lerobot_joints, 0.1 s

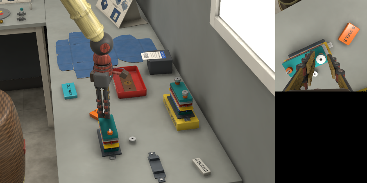R joints -10 13 41 99 0 27 -149, 511 82 113, 0 0 -100, 37 93 0, 35. Torso joints 292. Base. Camera 361 -1373 1059, 16 84 -51, 98 -19 -1
{"j1.pos": -9.6, "j2.pos": 12.6, "j3.pos": 41.3, "j4.pos": 98.5, "j5.pos": 0.1, "j6.pos": 27.2, "j7.pos": -148.5, "grip.pos": 26, "t1.pos": 292.4, "forward.pos": 0.0, "left.pos": 0.0, "turn_left.pos": 0.0}

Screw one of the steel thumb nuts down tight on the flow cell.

{"j1.pos": -9.6, "j2.pos": 12.7, "j3.pos": 41.3, "j4.pos": 98.6, "j5.pos": 0.1, "j6.pos": 27.1, "j7.pos": -166.9, "grip.pos": 15, "t1.pos": 292.4, "forward.pos": 0.0, "left.pos": 0.0, "turn_left.pos": 0.0}
